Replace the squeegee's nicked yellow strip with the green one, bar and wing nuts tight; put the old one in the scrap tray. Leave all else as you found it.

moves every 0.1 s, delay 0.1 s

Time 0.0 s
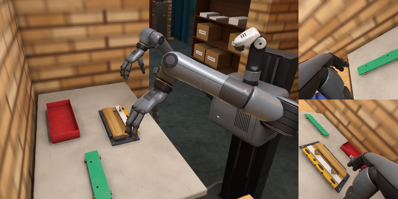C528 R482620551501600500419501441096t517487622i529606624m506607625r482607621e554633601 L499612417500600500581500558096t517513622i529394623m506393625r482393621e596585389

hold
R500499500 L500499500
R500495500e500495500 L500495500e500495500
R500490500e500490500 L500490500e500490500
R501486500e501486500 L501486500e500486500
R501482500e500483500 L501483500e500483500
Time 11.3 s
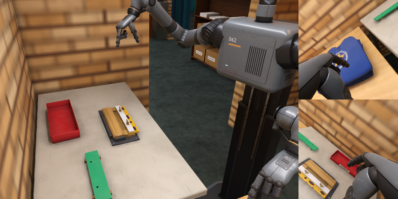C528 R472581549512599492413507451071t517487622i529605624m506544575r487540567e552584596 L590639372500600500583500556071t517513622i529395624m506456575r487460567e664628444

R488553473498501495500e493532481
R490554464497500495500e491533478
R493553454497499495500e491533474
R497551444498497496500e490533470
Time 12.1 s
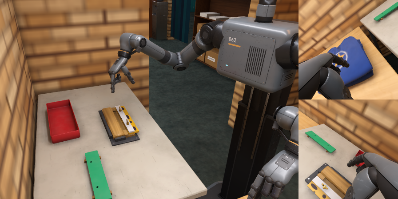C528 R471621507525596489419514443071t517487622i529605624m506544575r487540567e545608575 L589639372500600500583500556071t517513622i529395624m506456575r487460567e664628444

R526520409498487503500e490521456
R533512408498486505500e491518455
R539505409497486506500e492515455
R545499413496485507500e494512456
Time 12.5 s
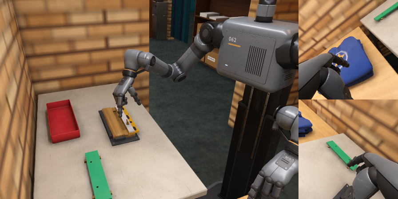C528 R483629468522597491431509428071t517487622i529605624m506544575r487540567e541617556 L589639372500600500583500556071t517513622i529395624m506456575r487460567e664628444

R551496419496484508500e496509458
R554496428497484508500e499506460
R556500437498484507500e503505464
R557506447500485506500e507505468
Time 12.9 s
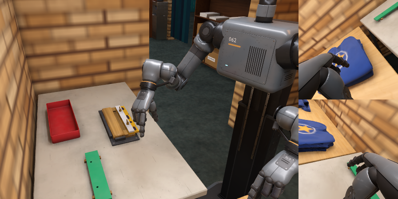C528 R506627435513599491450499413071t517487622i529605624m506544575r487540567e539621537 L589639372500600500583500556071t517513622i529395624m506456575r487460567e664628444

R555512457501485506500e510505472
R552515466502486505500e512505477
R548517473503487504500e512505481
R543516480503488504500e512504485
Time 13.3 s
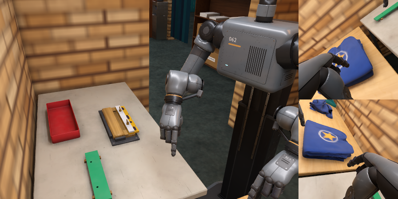C528 R532633417505600496472498404071t517487622i529605624m506544575r487540567e544624523 L590639372500600500583500556071t517513622i529395624m506456575r487460567e664628444

R536515485502490504500e511504488
R529512489502492503500e509503491
R520508493501494502500e507502494
R511504496501496501500
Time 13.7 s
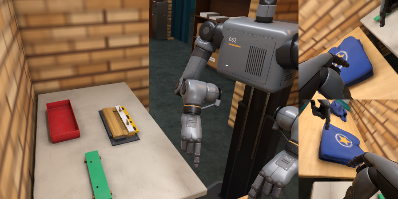C528 R544638412500600500484500401071t517487622i529605624m506544575r487540567e547625519 L590639372500600500583500556071t517513622i529395624m506456575r487460567e664628444

R505502499
hold
hold
hold
B500500497
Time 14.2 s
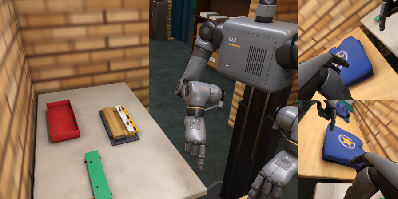C528 R546639411500600500486500401071t517487622i529605624m506544575r487540567e548625518 L589639372500600500583500556071t517513622i529395624m506456575r487460567e664628444

B500500492
B500500485
B500500478
R499500501 B500500471
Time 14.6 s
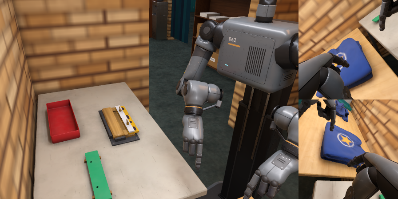C528 R543639414500600500484500401071t517487622i529605624m506544575r487540567e549625520 L586639373500600500585500553071t517513622i529395624m506456575r487460567e663628443

L499500501 B500500465
B500500460
L499499500 B500500455
B500500450
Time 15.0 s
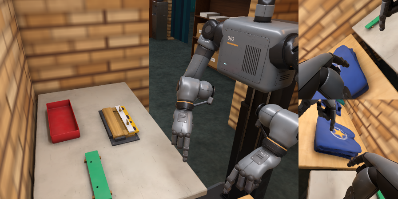C528 R535639423500600500473500404071t517487622i529605624m506544575r487540567e551625527 L573639378500600500590500544071t517513622i529395624m506456575r487460567e657628439

B500500445
B500500440
R499500501 L500500501 B500500436
B500500431
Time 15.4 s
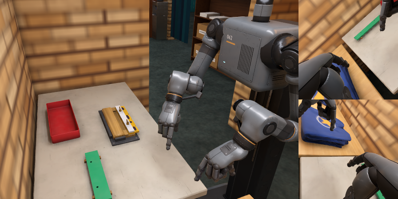C528 R523639439500600500457500410071t517487622i529605624m506544575r487540567e557625538 L553639388500600500596500528071t517513622i529395624m506456575r487460567e647628434

B500500427
B500500424
B500500421
R501499500500501500500 L500500501 B500500419
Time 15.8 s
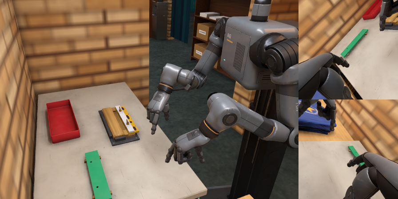C528 R513639462500600500438500421071t517487622i529605624m506544575r487540567e567625551 L531639406500600500600500506071t517513622i529395624m506456575r487460567e633628431

B500500416
B500500415
R500500501 L500500500 B500500414
B500500414
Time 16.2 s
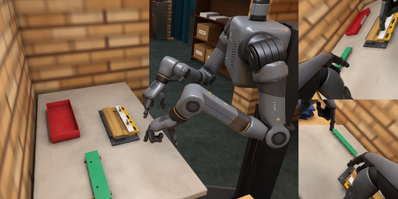C528 R508639491500600500420500440071t517487622i529605624m506544575r487540567e582625563 L511639432500600500598500481071t517513622i529395624m506456575r487460567e617628430

B500500414
B500500413
B500500414
B500500416
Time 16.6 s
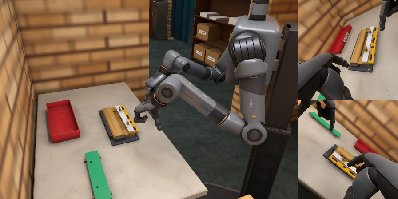C528 R510639521500600500407500462071t517487622i529605624m506544575r487540567e601625572 L498639463500600500590500457071t517513622i529395624m506456575r487460567e600628434

B500500418
B500500421
B500500423
B500500427
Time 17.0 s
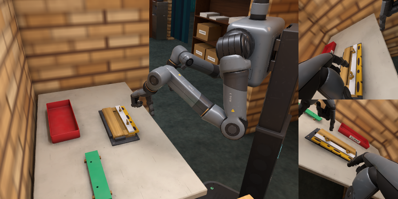C528 R519639547500600500401500486071t517487622i529605624m506544575r487540567e620625575 L494639494500600500577500436071t517513622i529395624m506456575r487460567e585628442

R500500499 B500500430
B500500435
B500500439
B500500444
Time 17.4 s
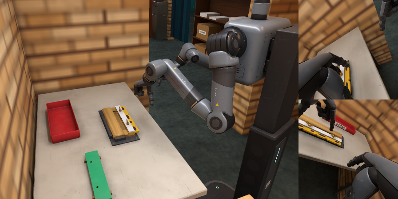C528 R532639567500600500400500506071t517487622i529605624m506544575r487540567e636625574 L496639520500600500563500422071t517513622i529395624m506456575r487460567e574628451

B500500448
L500500499 B500500454
B500500460
B500500466
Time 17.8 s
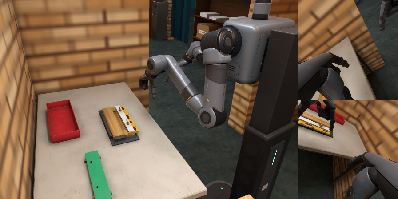C528 R543639580500600500402500521071t517487622i529605624m506544575r487540567e648625571 L501639539500600500550500413071t517513622i529395624m506456575r487460567e568628459

B500500472
R499500499 B500500478
R499500499500499500500 B500500484
L499500499 B500500490
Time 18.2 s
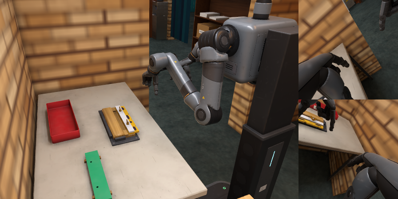C528 R550639586500600500404500529071t517487622i529605624m506544575r487540567e654625568 L505639549500600500543500410071t517513622i529395624m506456575r487460567e565628464

B501500496
B507500500
B519500501
B532500501
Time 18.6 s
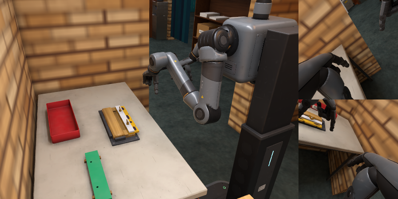C528 R550639588500600500404500529071t517487622i529605624m506544575r487540567e655625569 L505639551500600500542500409071t517513622i529395624m506456575r487460567e563628466

B543500501
B552500501
B558500501
B563500501
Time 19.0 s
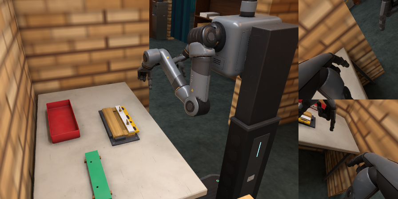C528 R541639606500600500404500529071t517487622i529605624m506544575r487540567e647625584 L495639569500600500542500409071t517513622i529395624m506456575r487460567e556628481

B564500500
B563500500
B559500500
B554500500
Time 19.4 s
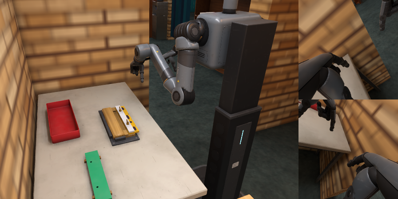C528 R528639631500600500404500529071t517487622i529605624m506544575r487540567e635625608 L483639593500600500542500409071t517513622i529395624m506456575r487460567e543628506

B545500500
B534500500
B522500501
hold
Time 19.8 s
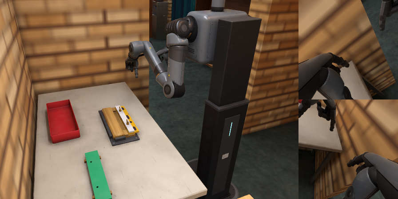C528 R520639647501600500404501529071t517487622i529605624m506544575r487540567e626625626 L474640610500600499542499409071t517513622i529395624m506456575r487460567e534628523

B502500504
B501500511
B503500521
R498501501 L499501501 B504500531
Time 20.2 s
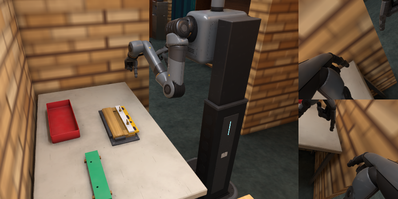C528 R518639646500600500404500527071t517487622i529605624m506544575r487540567e624625629 L473639608500600500544500410071t517513622i529395624m506456575r487460567e533628525

L498501501 B505500539
B506500547
L500499498 B507500554
B508501560
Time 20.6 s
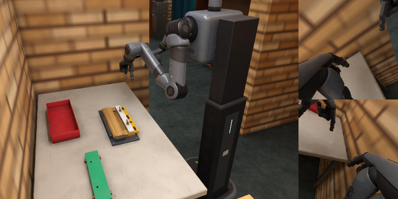C528 R506639638500600500401500515071t517487622i529605624m506544575r487540567e614625634 L466639595500600500555500416071t517513622i529395624m506456575r487460567e536628520

L500500499500499500500 B509501566
B510501571
R499500500 B511501576
B511501579
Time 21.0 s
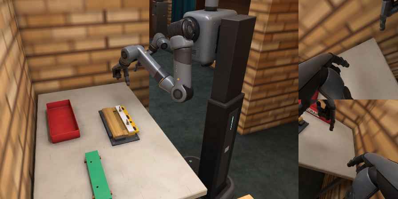C528 R487639620500600500400500492071t517487622i529605624m506544575r487540567e592625641 L459639569500600500573500432071t517513622i529395624m506456575r487460567e545628512

B511501581
R500500499 B511501583
B512501583
B512501582
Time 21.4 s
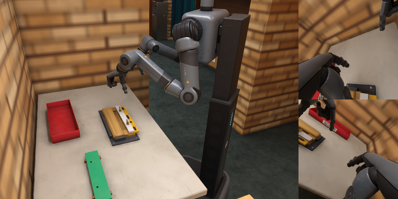C528 R474639599500600500404500471071t517487622i529605624m506544575r487540567e574625643 L457639543500600500586500449071t517513622i529395624m506456575r487460567e552628507

B511501580
B510501578
B510501575
B510501570
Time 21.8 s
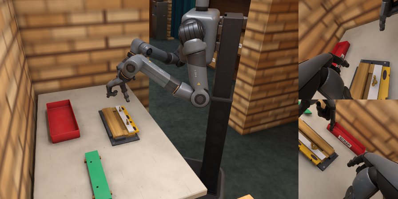C528 R464639574500600500414500449071t517487622i529605624m506544575r487540567e552625640 L462639516500600500596500471071t517513622i529395624m506456575r487460567e563628503

B509501563
R500500501 B508501557
B507501550
B506501543
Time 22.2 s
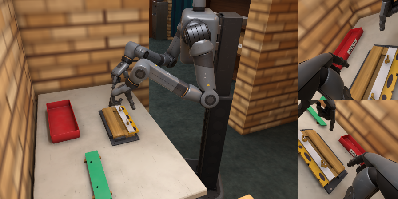C528 R461639553500600500425500434071t517487622i529605624m506544575r487540567e534625634 L470639495500600500599500489071t517513622i529395624m506456575r487460567e572628502

L500500501 B504501535
R500500501 B503501527
B502501518
L500499501 B502500509
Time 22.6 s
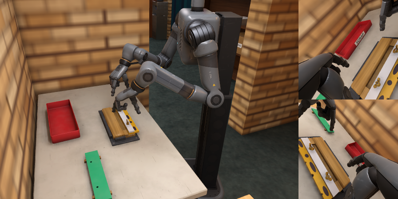C528 R462639542500600500432500426071t517487622i529605624m506544575r487540567e525625629 L476639485500600500600500499071t517513622i529395624m506456575r487460567e577628502

R500500502 L499499501500501500500
hold
hold
L501500500
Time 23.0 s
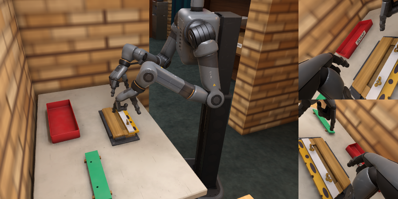C528 R461639542500600500433500426071t517487622i529605624m506544575r487540567e524625628 L476639484500600500600500499071t517513622i529395624m506456575r487460567e577628501

hold
hold
R500502500i500499501 L501501501i500501501
R501510502t500506502i499489502e500499508 L507509504t500494502i499511502e517494492
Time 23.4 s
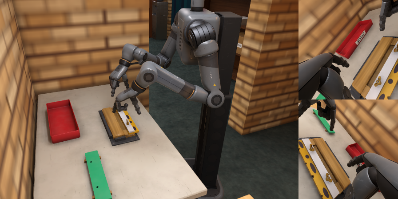C528 R462639542500600500433500426071t517487622i529605624m506544575r487540567e524625628 L476639484500600500600500499071t517513622i529395624m506456575r487460567e578628501

R502518503500501500500t500511502i498484500e503500512 L513518507500501500500t500489502i499516502e531487485
R503522503t500512501 L517522509t500488501e534485487
R504522503t500511500i500497500 L517521510t500488500i500503499e529487498
R502518503500501500500t500503500i500499500 L514517508500501500500t500497499i500502499e521491506
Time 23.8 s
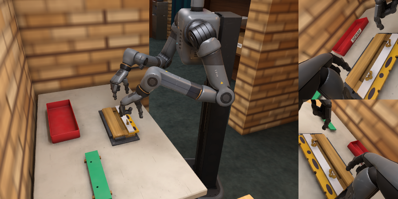C528 R463647543500600500432500427051t517498624i527589624m506544575r487540567e525625632 L481647488500600500600500498052t517502624i527410626m506456575r487460567e588624497

R501513502t500504499 L509513506t500499500i500499500
R500507501t500504500i500494499m500500499 L504507503t500493500i499508500m500500499r500500499
R500503501t500501500i500500499m500499500 Lt500498500i500501500m500501500r500500499
Rt500500499 Lr500501500
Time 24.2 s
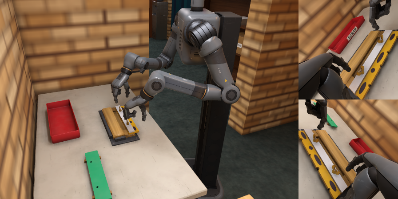C528 R463651543500600500432500427045t517504623i527587624m506544575r487540567e528626633 L484651490500600500600500498045t517496624i527413625m506456575r487460566e594621500

Lr500500501
R502500500 L501500502t500501500
R511503500m500501500 L506502510m500499500
R520507499 L511506518e516492503
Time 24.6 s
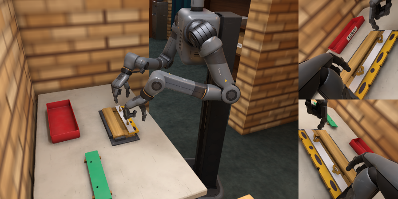C528 R464652543500600500432500427046t517503622i527589624m506543575r487540567e528626633 L485651490500600500600500498046t517497623i527411625m506457575r487460567e594621500

R521511499 L513511520e519489498
R518515499 L512515518e516490501
R510518499 L507518511
R502517500 L500517504
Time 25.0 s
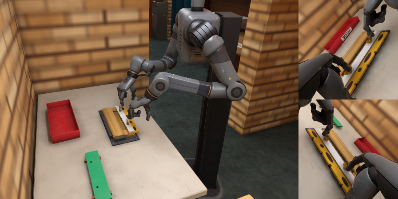C528 R472657543500600500432500427047t517503622i527589624m506544575r487540567e534628635 L490656498500600500600500498047t517497623i527411625m506456575r487460567e601617501

R496510501 L495510502
R493503502 L492503503
R491500503 L491500503
R490499503 L490500503
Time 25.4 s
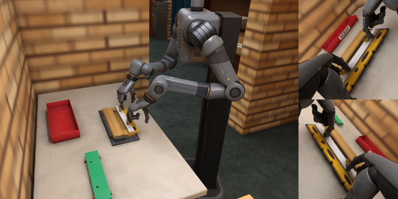C528 R470661544500600500432500427047t517503622i527589624m506544575r487540567e535628635 L487660499500600500600500498047t517497623i527411625m506456575r487460567e600618502

R489499501 L490500501
R488500498 L489500497
R488501495 L489500493i500496500
R490501493 L491500491
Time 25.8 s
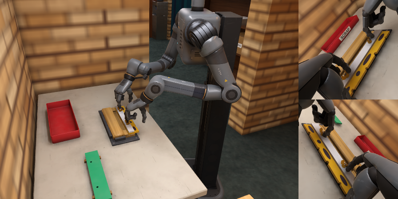C528 R466661543500600500432500427045t517503622i527587624m506544575r487540567e532627635 L484660499500600500600500498045t517497623i527414625m506456575r487460567e596620501

R493500491i501504500 L495500489i501495500
R497500489 L498500487
R500500488i501505500e493499494 L501500487
R503500488e492498498 L504500487
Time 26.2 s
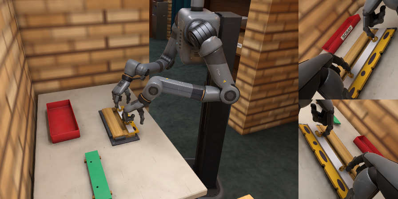C528 R464661540500600500431500427046t517503622i527587624m506544575r487540567e530627632 L482660496500600500600500497048t517497623i528409625m506456575r487460567e594621499

R506500489e493498500 L507500489
R509499491e496498501 L510500491i500502500
R511499494i500502500e500499502 L512500493i500504500
R512499496 L513499497
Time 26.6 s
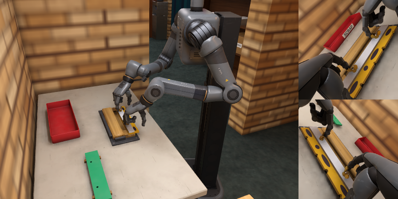C528 R466661537500600500431500427048t517503622i528591624m506544575r487540567e527626631 L485660492500600500600500497049t517497623i528406625m506456575r487460567e596620498

R513500499 L513500501i499507500
R513500502i500498500 L512500504
R511500506i500496500 L510500507i499508501
R509500508i500495500 L507499510i499507501
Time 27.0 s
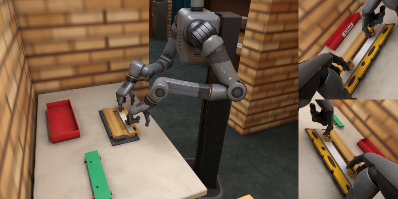C528 R471661536500600500431500427049t517503622i528594624m506544575r487540567e529627632 L489660492500600500600500498047t517497623i528409624m506456575r487460567e601617499

R506500510i500494500 L504499512
R503500511i500493500 L501500514
R499500512 L497500514
R497500511i500493500 L494500512i500499500
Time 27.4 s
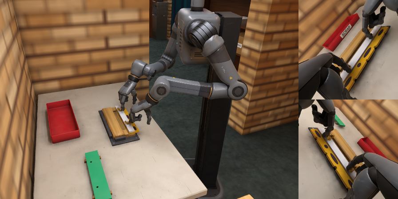C528 R473661540500600500432500427048t517503622i528591623m506544575r487540567e531627636 L490660497500600500600500498044t517497623i527416625m506456575r487460567e603616502

R494500510 L491500509i500497500
R491500509i500496501 L489500507i501496500
R488499506 L488500504i501495500
R487500503 L488500501i501494499
